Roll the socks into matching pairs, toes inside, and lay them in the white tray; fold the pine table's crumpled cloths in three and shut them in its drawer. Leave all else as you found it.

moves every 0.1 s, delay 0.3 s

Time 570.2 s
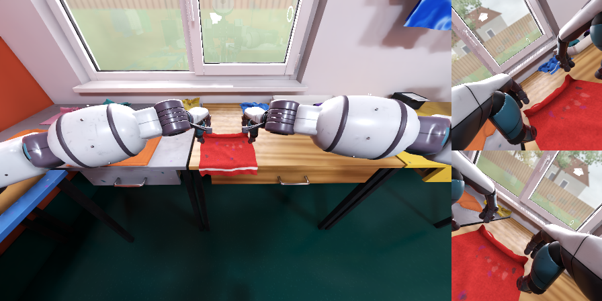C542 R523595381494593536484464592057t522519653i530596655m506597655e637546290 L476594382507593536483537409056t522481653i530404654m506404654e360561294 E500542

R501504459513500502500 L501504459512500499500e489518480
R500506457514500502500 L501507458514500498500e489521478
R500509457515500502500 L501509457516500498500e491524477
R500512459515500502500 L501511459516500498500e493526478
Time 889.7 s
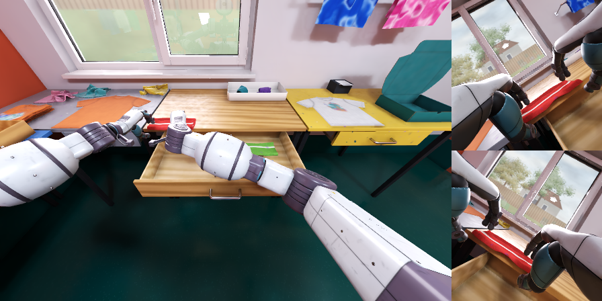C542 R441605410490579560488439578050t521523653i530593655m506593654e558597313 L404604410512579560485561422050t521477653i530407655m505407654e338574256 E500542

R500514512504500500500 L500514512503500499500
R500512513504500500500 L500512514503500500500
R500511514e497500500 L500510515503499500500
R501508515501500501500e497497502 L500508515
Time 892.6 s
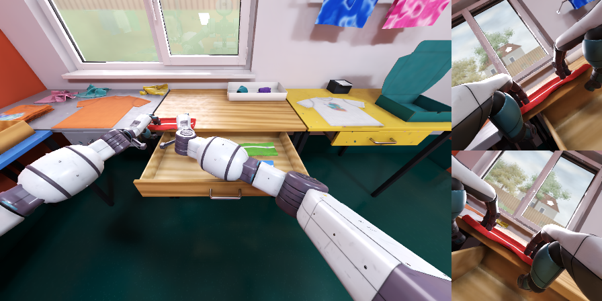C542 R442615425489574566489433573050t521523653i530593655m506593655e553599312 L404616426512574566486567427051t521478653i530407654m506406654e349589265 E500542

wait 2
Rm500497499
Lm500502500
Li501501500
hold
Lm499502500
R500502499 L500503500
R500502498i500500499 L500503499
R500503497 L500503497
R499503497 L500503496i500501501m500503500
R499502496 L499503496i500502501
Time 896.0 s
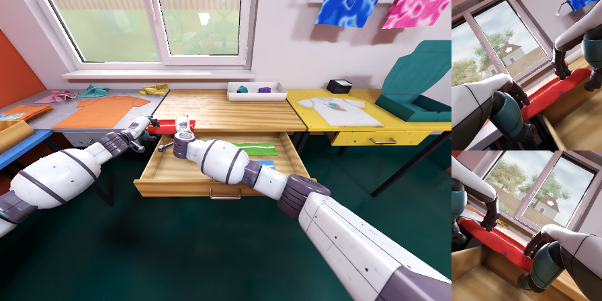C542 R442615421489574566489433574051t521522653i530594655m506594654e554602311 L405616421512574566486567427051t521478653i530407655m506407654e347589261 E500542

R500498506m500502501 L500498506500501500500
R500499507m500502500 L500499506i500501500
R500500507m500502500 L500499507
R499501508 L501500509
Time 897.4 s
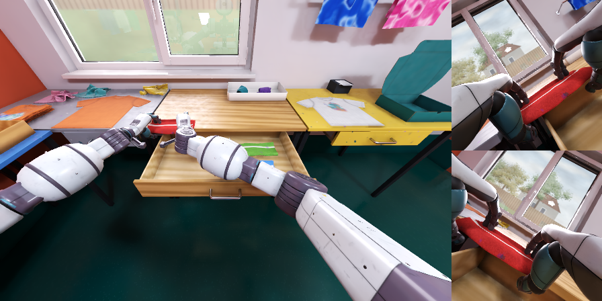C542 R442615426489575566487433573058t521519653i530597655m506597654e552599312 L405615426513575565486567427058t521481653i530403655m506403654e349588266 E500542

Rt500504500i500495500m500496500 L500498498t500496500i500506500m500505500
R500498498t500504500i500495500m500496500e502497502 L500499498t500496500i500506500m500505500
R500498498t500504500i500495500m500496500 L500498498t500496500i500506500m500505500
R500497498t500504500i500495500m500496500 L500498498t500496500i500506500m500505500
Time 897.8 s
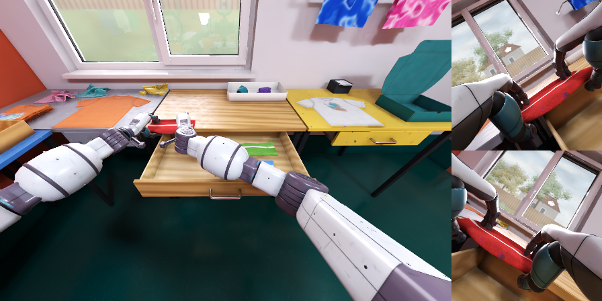C542 R442614425489574566487433573047t521524653i530591655m506592654e553599312 L404614426513575565486567427047t521476653i530409655m506409654e348587265 E500542

R500498498t500504500i500495500m500496500 L500498498t500496500i500506500m500505500
R501498498t500505500i500495500m500496500 L499498498t500496500i500506500m500505500
R501498498t500505500i500495500m500496500 L499498498t500495500i500506500m500505500
R500497498t500505500i500494500m500496501 L499498497t500495500i500506500m500505500
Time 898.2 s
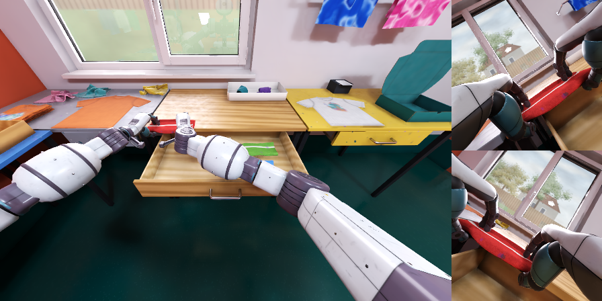C542 R442613424489575566487433573037t522529653i530585655m506587654e554599312 L404613425513575565486567427035t521472653i530417655m506415654e348587264 E500542

R500497497t500505500i500494500m500496501 L500498497t500495500i500506500m500505500
Rt500505500i500494500m500495500 L500498497t500495500i500507500m500505500
R501499498t500505500i500494500m500494500 L500498498t500495500i500507499m500505500
R501499498t499505500i500494500m500494500 L499499498t500495500i500508499m500505500
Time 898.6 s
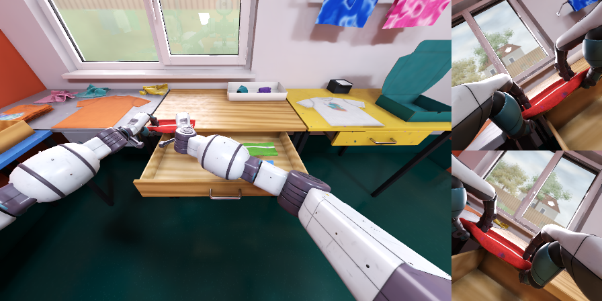C542 R442612424489575566487433573027t522534653i530579655m506583654e554599312 L404612424513575565486567427025t522467653i530423655m506421654e347586264 E500542

R501499497t499505500i500494500m500494500 L499499497t500495500i500507499m500505500
R500499497t500505500i500494500m500494500 L499500497t500494500i500506500m500505500
R500499497t500505500i500493500m500494500 L500500497t500494500i500507500m500505500
R500499498t500506500i500492499m500494500 L500500498t499493500i500508499m500505500
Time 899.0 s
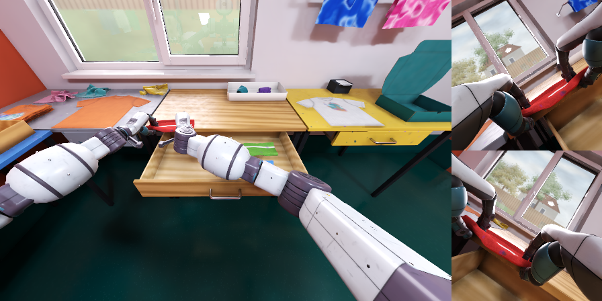C542 R442611422489575566487433573012t521540654i530571655m506575655e555599312 L404611423513574566486567427012t522461654i530430655m506428654e346586263 E500542

R501500499t500506499i500492498m500493499 L500500498t499492499i499503498m500506499
R501501499t500507499i500495498m500493499 Lt500496499m500506499
Rt500503499m500493499 Li499501499m500506500
Rt500504499i499495499m500498499 Lt501491498i500508498m500502499
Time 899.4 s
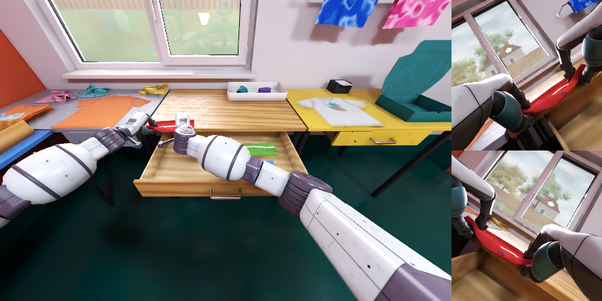C542 R442611421489574566487433573003t521544654i530566656m506569656e555599312 L404611422513574566486567427004t521458655i531433656m506433655e346585262 E500542

Rt500508498i499492498m500497498 Lt501486497i500509497m500502498
Rt501512497i499490497m501496497 Lt501483495i500510496m501503497
Rt501514496i500489496m501495497
Rm501495497 Li499512496
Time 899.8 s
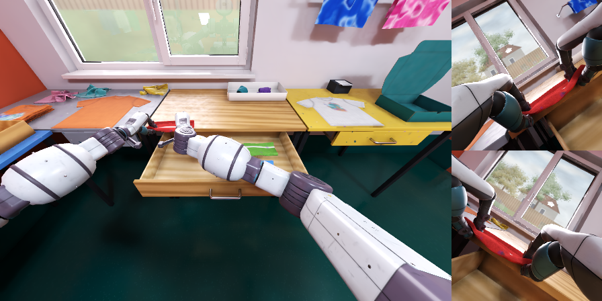C542 R442610421489574566487433573001t521545654i530566656m505567656e555599312 L404610422513574566486567427002t521458655i530435656m505435655e346585262 E500542

Rm500495498
hold
hold
R500499498 L499499498
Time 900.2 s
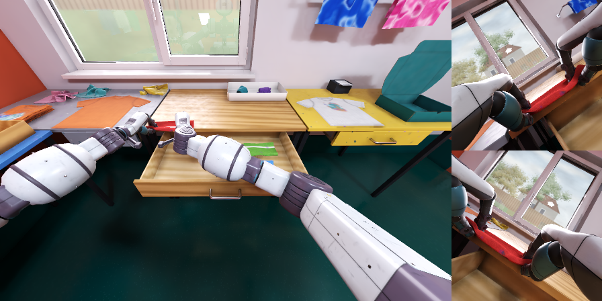C542 R442610421489574566487433573000t521545654i531565656m506566655e555599312 L404610422513574566486567427000t522455654i531434656m506435655e346585262 E500542

R500494495 L499494495
R500489491e504496502 L500489491
R500484488e505495502 L501484488
R502483483499500500500e508496501 L503482482499500500500
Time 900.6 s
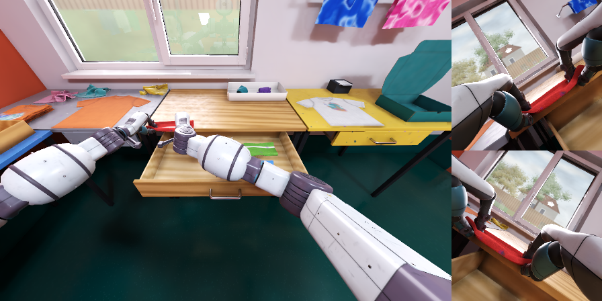C542 R443609420489574566487433573000t522546654i531565656m506565655e556599312 L404609420513574565486567427000t522456654i530436655m506435655e345585261 E500542

R504484478498500500500e510498500 L506483479498500500500
R508486477498500499500e513500499 L508487478498500500500
R512490479497500499500e515501498 L512491479497500501500
R516495483e517501497 L516496482
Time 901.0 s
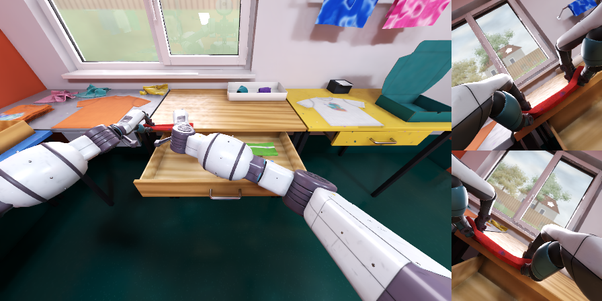C542 R443603413489575565487434574000t522546654i531565655m506565655e559598312 L405603413512575565486566426000t522455654i530436655m506435654e341580257 E500542

R520498486498501500500e520502496 L520498485498500500500
R524501488498501500500e524502495 L524501488498500500500
R527501490498500500500 L527501490498500500500
R528501493498500499500 L528501493498501500500
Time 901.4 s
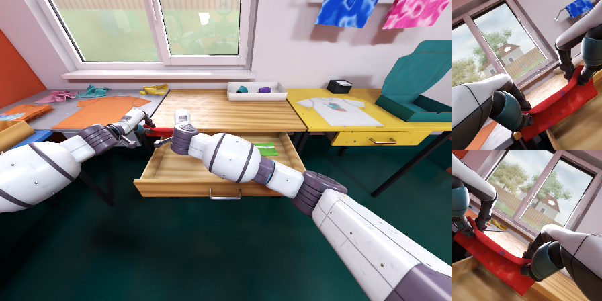C542 R450600405490577563487436576000t522546654i531565655m506565655e567599311 L411601405512577562486564424000t522455654i530436655m506435654e339578254 E500542

R528502495498500499500 L528502496498501500500e507506511
R527505499498500499500 L527505499498500501500e510507515
R527509502497500500500 L528510501497500501500
R525514504497500500500e522499493 L526514504497500501500
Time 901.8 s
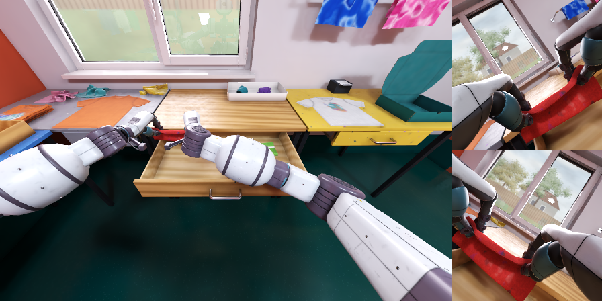C542 R461601401490579561487438578000t522546654i531565655m506564655e577600308 L422601402512579560485561422000t522456654i530436655m506435654e341581257 E500542

R522518504496500499500 L522517505497500500500
R515520504496500499500 L515520505497500500500
R509521504496500499500 L509521504496500501500
R505521505496500499500 L505522504496500501500
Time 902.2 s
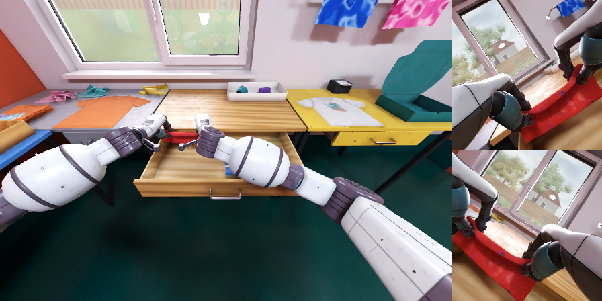C542 R471607402491581557486442580000t522546654i531565655m506564655e586600305 L433606403511581557485558420000t522456654i530436655m506435654e347586263 E500542

R504520505496500499500e501501499 L503521505496500501500
R502518504497500500500 L501519504496500501500
R501514503498500500500 L500513503
R500508501498500500500 L501507501499500500500
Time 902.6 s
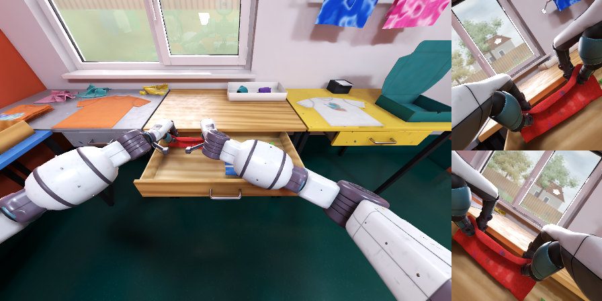C542 R474615404492585552486447584000t522546654i531565655m506564655e588601303 L436616404510585552484553417000t522456654i530436655m506435654e350590266 E500542

R500502500
hold
hold
hold
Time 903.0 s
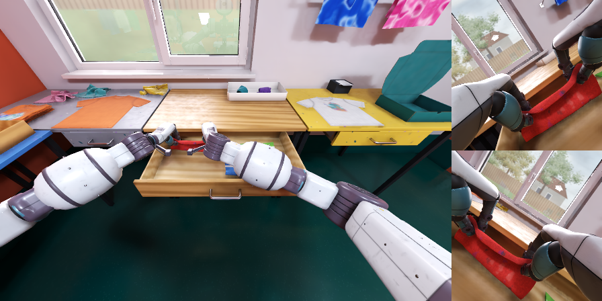C542 R475619405492586550486449585000t522546654i531565655m506564655e587602303 L436619405510586550484551416000t522456654i530436655m506435654e352591267 E500542

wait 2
R500501500 L500502500
R500502500 L500505500
R500504499 L500509499499500500500e500499500
R500504498499500500500 L499510498
R500505497 L499510497498500500500
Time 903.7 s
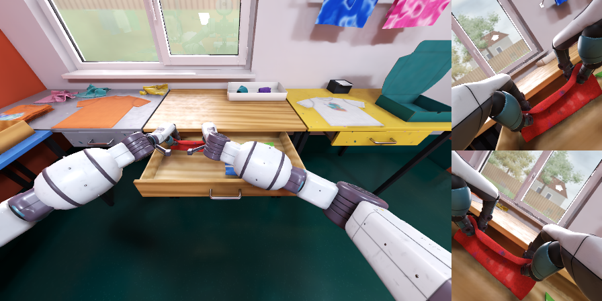C542 R475620405492586550486449585000t522546654i531565655m506564655e587602303 L436620405510586550484551416000t522456654i530436655m506435654e352591267 E500542

R500505497498500499500 L500511496
R500506496498500499500 L500509496498500500500
R500504495498500500500 L500508495498500501500
R500504493497500500500 L500505493497500501500
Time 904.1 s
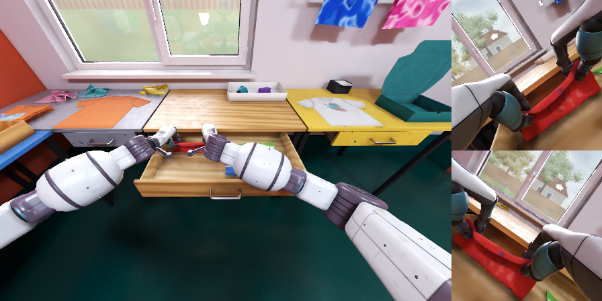C542 R475622404492587549486450585000t522546654i531565655m506564655e587603302 L436624404510587548484549415000t522456654i530436655m506435654e352592266 E500542

R500503491497500499500e503497501 L501504491497500501500
R500503489497500499500 L500503489497500501500
R500504488496500499500 L500504488496500500500
R500504488496500499500 L500503488496500500500
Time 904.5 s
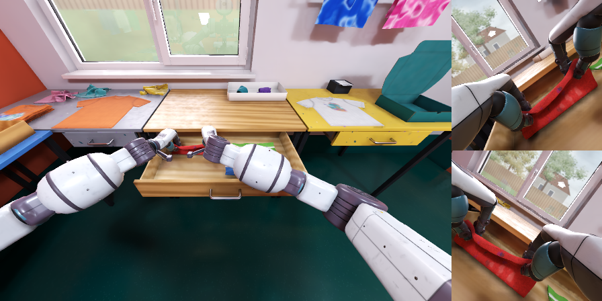C542 R474624401492588546485453587000t522546654i531565655m506564655e587603302 L436627401509589546483546413000t522456654i530436655m506435654e351591265 E500542

R500504488497500500500 L500503489497500501500
R500504489497500500500 L500504489497500501500
R501505490497500499500 L500504490497500501500
R500505490497500499500 L500503490497500500500
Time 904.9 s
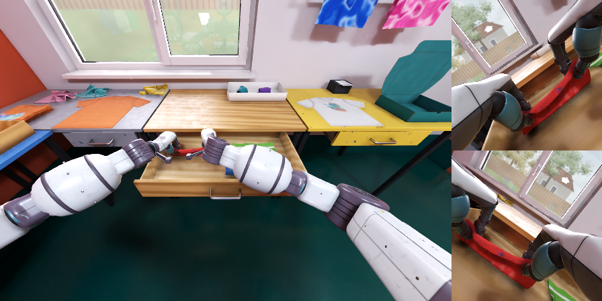C542 R474625397493590542485457589000t522546654i531565655m506564655e588603302 L436629397508590542483543411000t522456654i530436655m506435654e349590264 E500542

R500506490497500499500e502500500 L500503490497500500500
R500505490497500500500e502499500 L500504490497500500500
R500505490497500500500 L500504490497500501500
R499505490497500499500 L500504490497500501500
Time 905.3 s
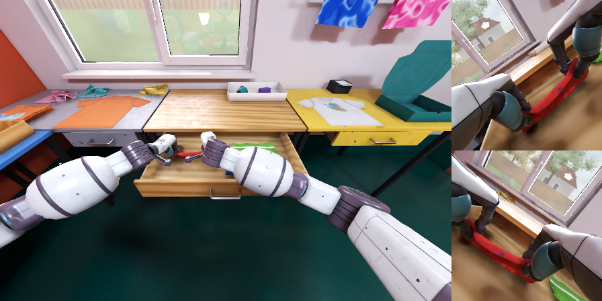C542 R474627392494592539485461591000t522546654i531565655m506564655e589604300 L436630392507592538483539409000t522456654i530436655m506436654e348589262 E500542

R499506490497500499500 L500504490497500501500e496495498
R500506490497500499500 L500505490497500500500e496495498
R500506490497500500500 L500504490497500500500e497496498
R500506491497500500500 L500504491497500501500e497497498
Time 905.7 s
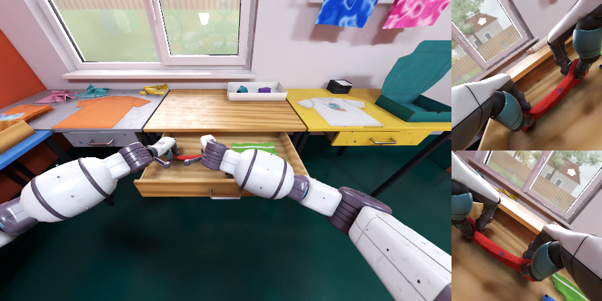C542 R474630387495594534484465592000t522546654i531565655m506564655e589605300 L436632387506594534482535408000t522456654i530436655m506436654e346587261 E500542

R500507491497500499500 L500504491497500501500
R500507492497500499500 L500504492497500500500
R499505493497500500500 L500504493497500500500
R500503494498500500500 L500503494
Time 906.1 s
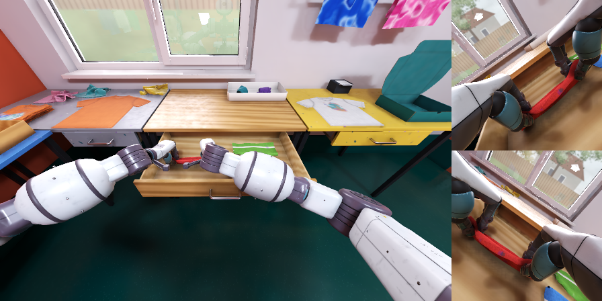C542 R474632383495595530484469594000t522546654i531565655m506564655e590606299 L436634383506595530482531406000t522456654i530436655m506436654e345586260 E500542

R500503496 L500502496
R500502498 L500501498499500500500
R500501499499500500500
hold
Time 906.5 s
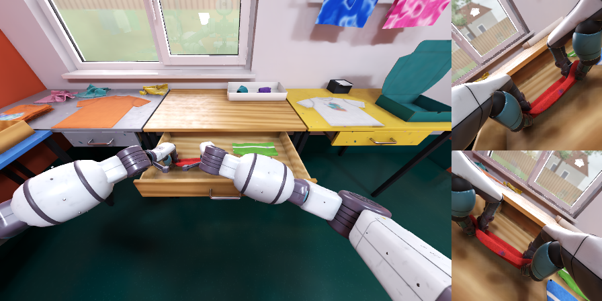C542 R474634380495596527484472595000t522546654i531565655m506564655e590607298 L436635380505596527482528406000t522456654i530436655m506436654e344585259 E500542

hold
R499501500 L501501499m500502499
R498503499t500505498i499498499m500504500 L501502498499500500500t500494498i499501499m499495500
R498504498498500500500t500490499i499514501m500515500 L501502497498500501500t500509500i500485501m499484501
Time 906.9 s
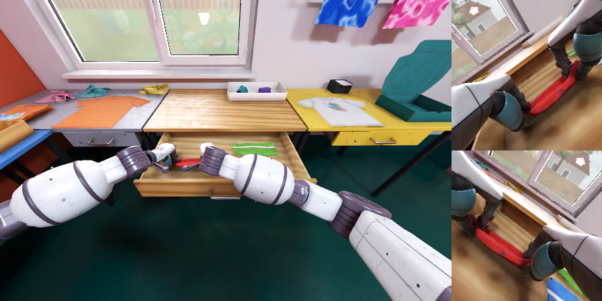C542 R474635379495596526484473595000t522546654i531565655m506564655e590607298 L436635380505596526482527405000t522456654i530436655m506436654e345585259 E500542

R498503497497500499500t500480499i499525499m500520500 L501501497498500501500t500518499i500474499m500478500
R499501496497500499500t500478500i499524499m500522500 L501501496497500501500t500520500i500474499m500484500
R499500494496500499500t500487500i500515499e499495504 L501501494495500501500t500513500m500487500
R499499492495500499500 L501499492495500501500t500505500i500494500
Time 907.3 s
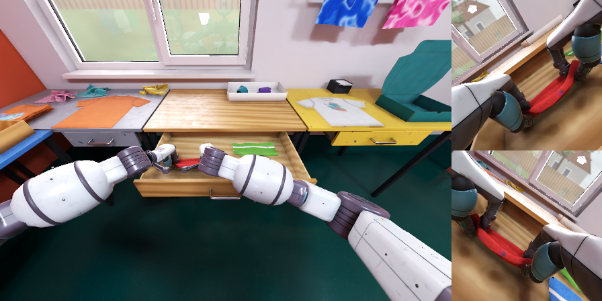C542 R473636378496597524484475596019t521538653i530576656m506577654e588607298 L436636379505597525482525405019t521463654i530425656m505421655e345585259 E500542

R499499491495500499500 L501499491495500501500m500496500
R499500490494500499500 L500499490494500500500
R499498491494500499500 L500498491494500500500
R499497494494500499500 L501497494494500501500
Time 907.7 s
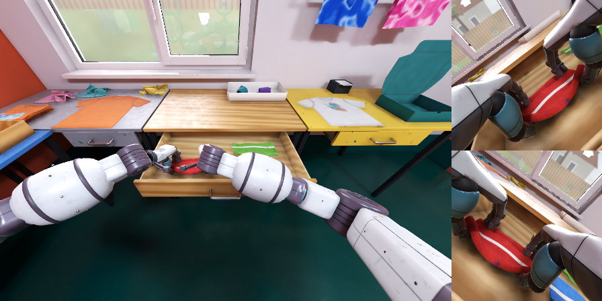C542 R473636375497598518484482597046t521525653i530591655m506591654e588606299 L436636375503598518482518403046t521475653i530408655m506409655e344584260 E500542

R500496497495500499500 L501495497495500501500
R500492499495500499500 L501491499495500501500
R499486500495500500500 L500487500495500501500
R499481501495500500500 L500482501495500501500
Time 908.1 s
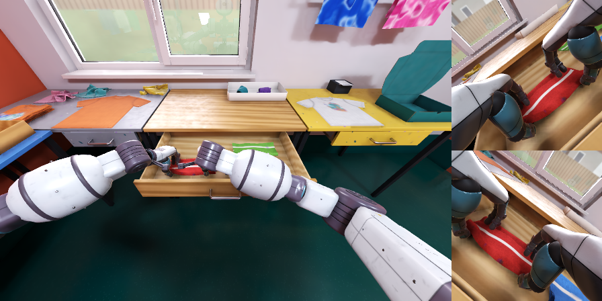C542 R473635372499599510484490598046t521525653i530591655m506591654e587605301 L437635372502599510482510402046t521476653i530408655m506409654e344582262 E500542

R500481501496500499500e497487510 L500481501496500501500
R500487500 L500486501
L500495500499500500500
hold
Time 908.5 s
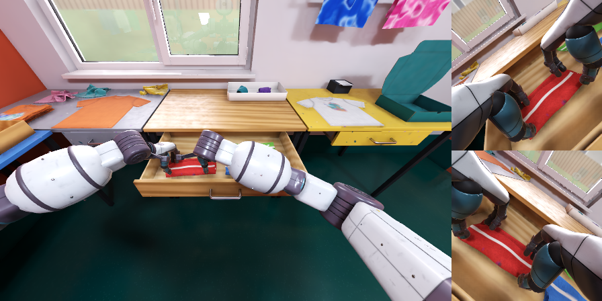C542 R473629372499600504484496599046t521525653i530591655m506591654e585602304 L437629372501600504481504402046t521476653i530408655m506409654e345580265 E500542

hold
R502494502501500500500t500502500i500498500m500498500 L499494501501500500500
R503486503502500501500t500505500i500495500m500495500 L497486502e496491500
R505477503504500501500t500503500i500498500m500499500 L495477502502500500500
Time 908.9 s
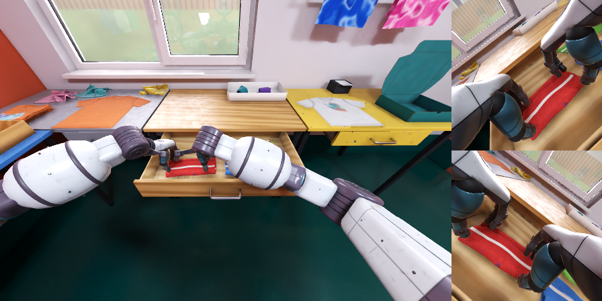C542 R473627372500600503484497599046t521525653i530591655m506591654e585601305 L437627372501600503481503402046t521476653i530408655m506409654e345579266 E500542

R507473501505500501500t500506499i500496499m500499499 L494472503503500499500
R509472500507500501500t500502500i500499500m500498500 L493470503504500499500
R510474498510500501500i500498500m500498500e516493498 L490470502504500499500
R513479493512500502500t500499500i500500501m500500501e520496494 L489472500504500499500
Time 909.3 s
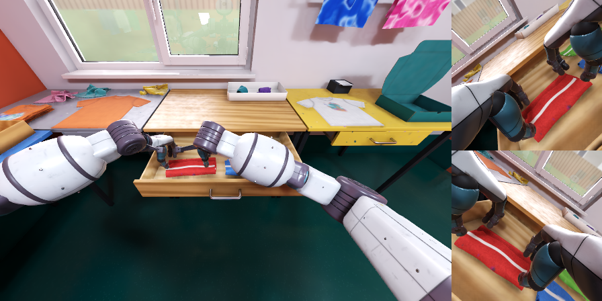C542 R474621373499600507484493598039t522528653i530588655m506589654e586599305 L435621373501600505481505402046t521476653i530408655m506409654e344577266 E500542

R515483486513501502500i500499500m500501500e523501489 L488475498504501499500
R517487475515502502500i499500500m500499500e524508484 L487479497504501500500
R517489467517503502500i500500499e524511480 L485479498505501499500
R517493461518504502500e523514477 L485482497505502499500
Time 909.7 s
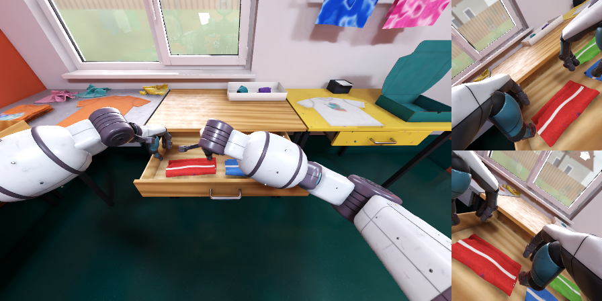C542 R480610371496597524485475596037t522530653i530586655m506588655e595597303 L430607373503599512481512403046t521476653i530408655m506409654e340570262 E500542

R516494459518504502500e520515476 L485483497504502499500
R514499459517503502500e517516477 L486484497503502499500
R512503461516503501500e514517477 L486485498503501499500
R511507461516504501500e511519476 L486486498503501500500
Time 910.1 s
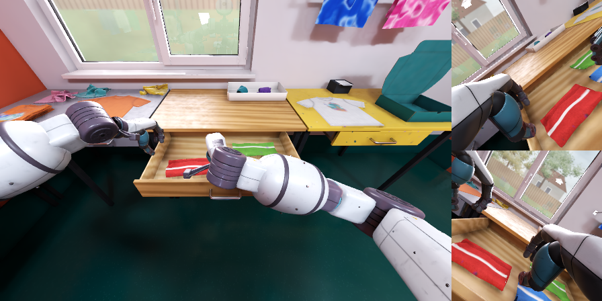C542 R487605357494587548490451587036t522530653i530586654m506586654e605602294 L424600373504598518479519404046t521476653i530408655m506409654e335565255 E500542

R510510460516504501500e509520474 L487487498503501500500
R509514460516503500500e508521473 L487488498503502499500
R508517463515503500500e506520474 L488488498503502499500
R506519468512503500500e503519477 L488489498502501499500
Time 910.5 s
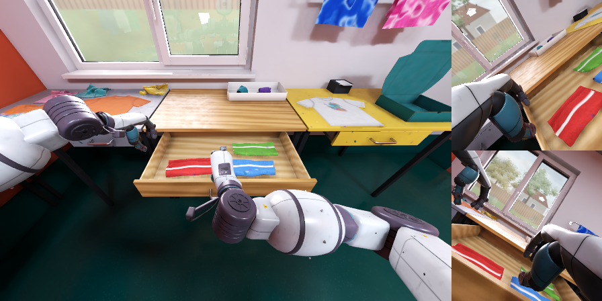C542 R491606343495575566495434575036t522530653i530586654m506586654e609607286 L419594372505597522478523405046t521476653i530408655m506409654e333561251 E500542

R504521473510503500500e500517479 L488490498502501499500
R503528478508504500500e498517480 L488490497503502499500
R501534482507504499500e497517481 L489490497503502499500
R500534489505502499500e497513485 L491493497502501500500
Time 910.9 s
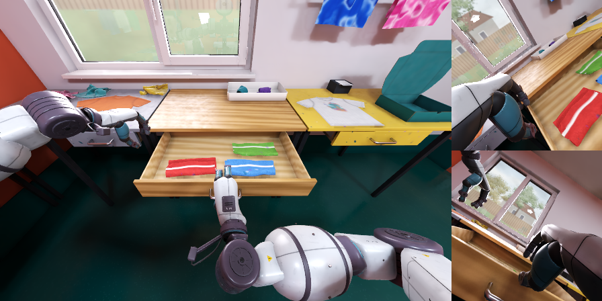C542 R494612328497559580498420559036t522530653i530586654m506586654e612617273 L414588371507596526476527407046t521476653i530408655m506409654e329556244 E500542

R499531497e498509490 L492495498
R499524503500501500500e498505495 L494497499501500500500
R498517505 L496498499
R498508503 L498500499
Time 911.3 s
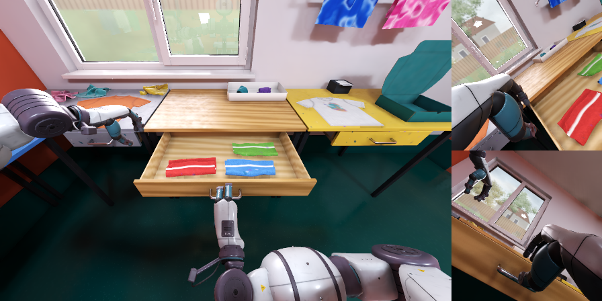C542 R495625323500553585500415553036t522530653i530586654m506586654e611622267 L410585370508595529474530408046t521476653i530408655m506409654e328552240 E500542

R499503501
hold
hold
R500502502
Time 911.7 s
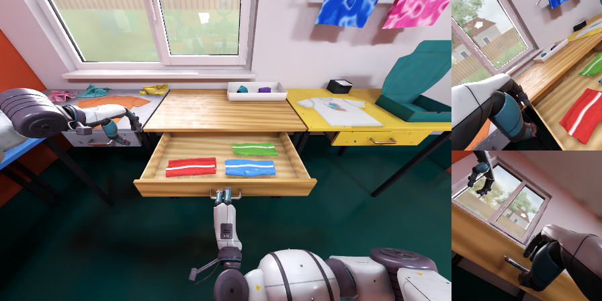C542 R494630324501553585500415553036t522530653i530586654m506586654e610623266 L409585370508595530474531408046t521476653i530408655m506409654e327551238 E500542

R500503505
R500505507
R500506509
R500507510
R500507510
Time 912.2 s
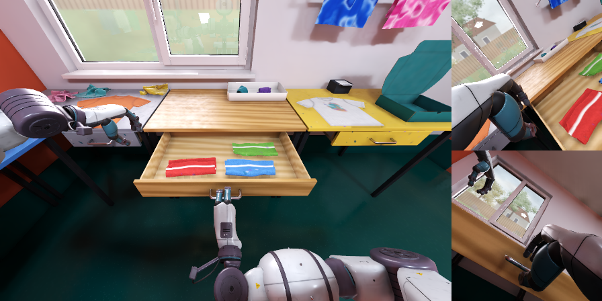C542 R494631326501553585500415553036t522530653i530586654m506586654e610623266 L409585370508595530474531408046t521476653i530408655m506409654e327551238 E500542

R500506508e501497504
R501504506
R500502503
R500501501
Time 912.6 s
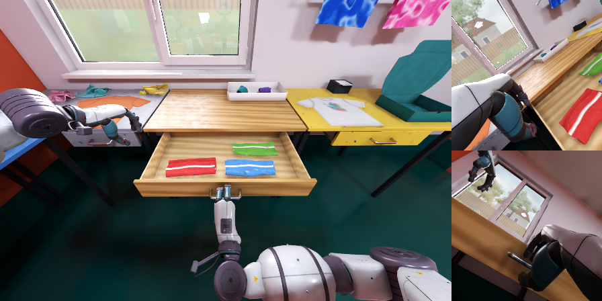C542 R494634330501553585500415553036t522530653i530586654m506586654e610623267 L409585370508595530474531408046t521476653i530408655m506409654e327551238 E500542

hold
hold
Rt500502500i500499500m500497500
Rt500504500i500497500m500495500
hold
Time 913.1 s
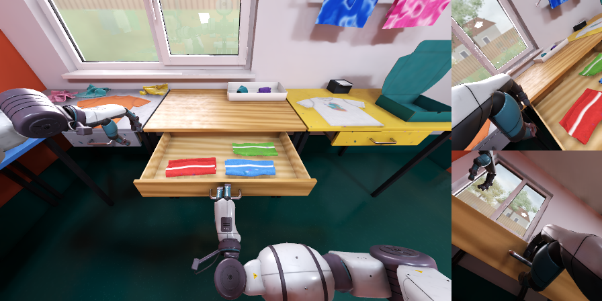C542 R494635331501553585500415553036t521530653i530586654m506586654e610622267 L409585370508595530474531408046t521476653i530408655m506409654e327551238 E500542

Rt500503500i500497500m500495500
Rt500503500i500497500m500495500
Rm500495500
Rt500503500i500497500m500495500
Rt500503500m500495500
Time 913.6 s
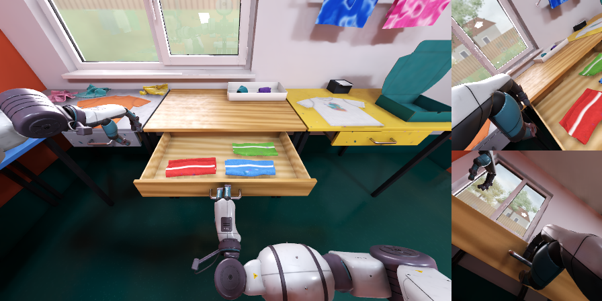C542 R494634331501553585500415553028t522533653i530583654m506581654e610622267 L409585370508595530474531408046t521476653i530408655m506409654e327551238 E500542

Rt500503500i500497500m500495500
Rt499503500i500497500m500495500
Rt499503500m500495500
Rt500503500i500497500m500495500
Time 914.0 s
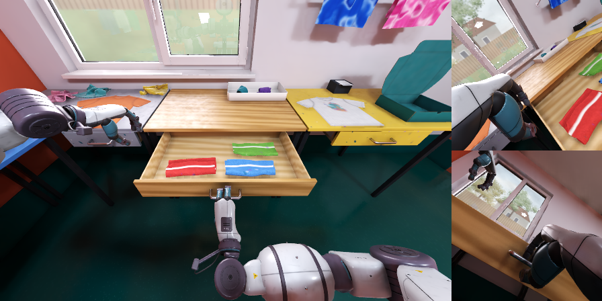C542 R494634331501553585500415553019t522537653i530579654m506574654e610622267 L409585370508595530474531408046t521476653i530408655m506409654e327551238 E500542

Rt500504501i500497501m500495500
Ri500497501m500496500
Rt500504500i500496500m500499500
Rt500506500i500494500
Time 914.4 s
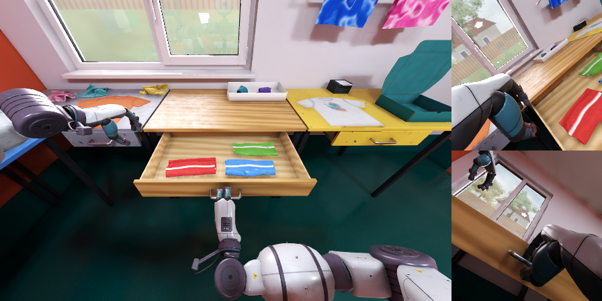C542 R494634331501553585500415553011t521541653i530576654m506568655e610622267 L409585370508595530474531408046t521476653i530408655m506409654e327551238 E500542

Rt500506500i500494500
Rt500506500i500494500
Rt500507498i500496499m500497499
Rt502520492i499488495m501492496
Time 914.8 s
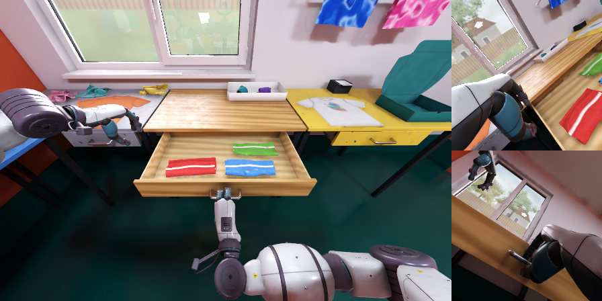C542 R494635331501553585500415553002t521546654i530571655m506566655e610622267 L409585370508595530474531408046t521476653i530408655m506409654e327551238 E500542

Rt504532485i499481490m501488494
Rt505535483i499479489m501488493
Ri499479490m501489494
hold
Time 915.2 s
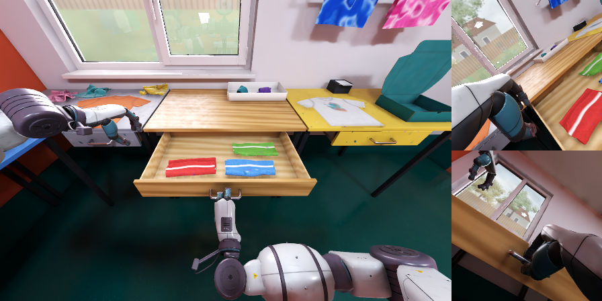C542 R494635331501553584500415553000t522550653i529566654m506564654e610622267 L409585370508595530474531408046t521476653i530408655m506409654e327551238 E500542

Rt504531485
hold
hold
hold
